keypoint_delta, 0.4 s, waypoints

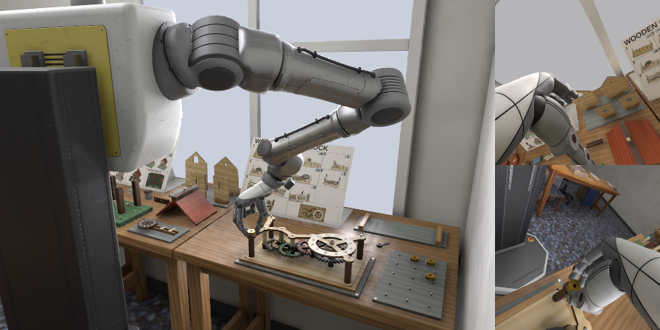R 2 510 1029, 2 100 -1, -100 2 -5, 15, tips 16 35 134, 26 67 136, 7 65 134, -11 45 61. L -286 237 1386, 0 100 0, -33 0 -94, 104, tips 9 10 133, 25 -112 135, 6 -113 135, -11 -113 131. Base. Camera 607, -1 29 96, 100 2 0

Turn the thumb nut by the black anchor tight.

R500501498476501483517500516t501517495i498490497m500494497r500501500 L501500500500500500500500500 B500501500
